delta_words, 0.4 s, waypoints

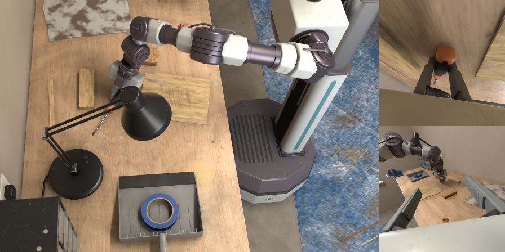R 100 1145 1295, -54 7 -84, -84 -15 53, 104. L -151 1381 887, -29 92 -27, 87 14 -47, 31. Camera 1390, 6 87 50, 100 -7 0

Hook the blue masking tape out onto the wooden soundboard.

R right 0 L right 11 up 34 near 7 tipaway 2 ccw 2 tipleft 1 close 31
